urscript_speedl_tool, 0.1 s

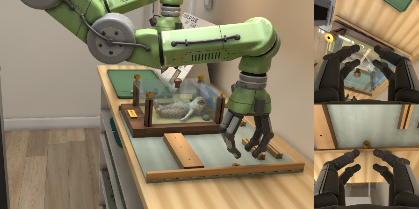R 225 381 783, 1 100 -5, 97 0 23, 27, tips 19 -22 147, 18 22 147, -18 22 147, -18 -22 146. L 50 285 1166, 1 100 -3, 78 1 63, 28, tips 18 22 147, 18 -22 147, -18 -22 147, -18 22 147. Base. Camera 455, 2 34 94, 100 -7 0

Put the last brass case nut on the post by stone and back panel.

speedl(in_tool([0.000, 0.000, 0.000, 0.00, 0.00, 0.00]), a=5) # right
rq_move(200) # right
set_thumb([0.000, 0.000, 0.000]) # right
set_index([0.000, 0.000, 0.000]) # right
set_middle([0.000, 0.000, 0.000]) # right
set_ring([0.000, 0.000, 0.000]) # right
speedl(in_tool([0.034, -0.037, -0.004, -0.05, -0.03, -1.83]), a=5) # left
rq_move(198) # left
set_thumb([0.000, 0.000, 0.000]) # left
set_index([0.000, 0.000, 0.000]) # left
set_middle([0.000, 0.000, 0.000]) # left
set_ring([0.000, 0.000, 0.000]) # left
set_base([0.000, 0.000, 0.00])
